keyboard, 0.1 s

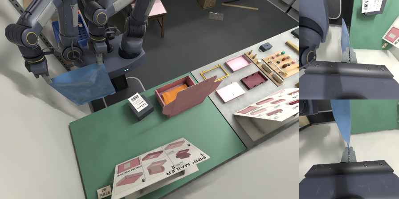R -485 578 398, -14 97 -18, 43 -10 -90, 2. L -262 576 500, -22 95 -23, 45 -11 -88, 2. Base. Camera 1754, -3 89 45, 100 3 0

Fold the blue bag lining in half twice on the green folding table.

L> x1
